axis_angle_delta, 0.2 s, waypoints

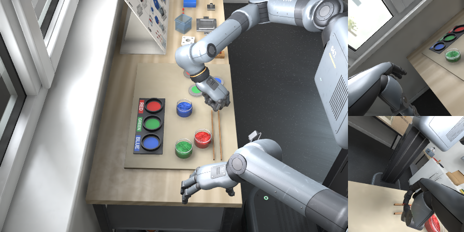R 413 -168 811, 0 0 -100, -83 55 0, 0, tips 17 38 107, 24 50 109, 6 44 63, -13 42 57. L 470 218 912, 1 0 -100, -100 9 -1, 96, tips 17 13 122, 29 -106 123, 6 -107 125, -18 -107 121. Camera 565 736 1818, -1 -65 -76, -100 1 0

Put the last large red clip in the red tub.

right position: 2.0 5.2 1.4; rotation: 0.10 0.06 -0.99 4.5; thumb: 0.1 0.4 -0.2; index: 0.0 -0.3 -0.2; middle: 0.0 0.0 0.0; ring: 0.0 -0.1 0.0
left position: 0.1 0.1 -0.1; rotation: -0.72 0.36 0.59 0.1
